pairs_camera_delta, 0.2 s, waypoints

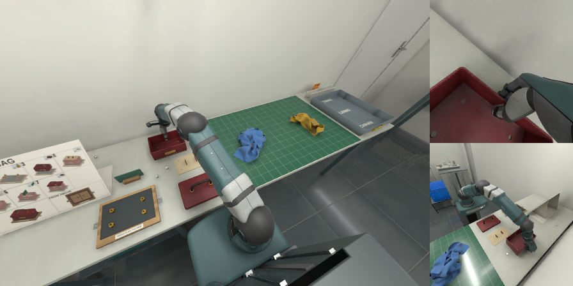R -317 -30 931, 6 87 49, -38 -43 82, 8, tips 15 35 124, 24 58 126, 7 58 126. Base. Head -23 49. Camera 712, 0 -65 -76

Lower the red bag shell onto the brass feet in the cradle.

position x=+0 y=-3 z=-3 rotation rx=-0.2 ry=-0.1 rz=+0.0 grip=-3 thumb thumb_x=+0 thumb_y=+2 thumb_z=-1 index index_x=+0 index_y=+0 index_z=+0 middle middle_x=+0 middle_y=-2 middle_z=-1 | base forward=+0 left=+0 turn_left=+0.0
